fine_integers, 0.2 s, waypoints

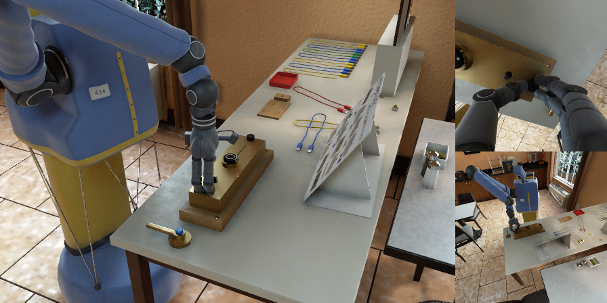R 676 -92 109, 0 0 -100, 57 -82 0, 12, tips 0 -18 176, 15 16 178, -15 17 178. Base. Camera 1390 -781 816, -58 63 -52, 74 67 -1
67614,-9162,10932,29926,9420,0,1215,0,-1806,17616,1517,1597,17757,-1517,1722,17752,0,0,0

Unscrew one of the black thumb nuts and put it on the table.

67595,-9229,10893,27280,15597,-38,60,0,-418,17077,1517,781,17450,-1517,777,17390,29,46,5
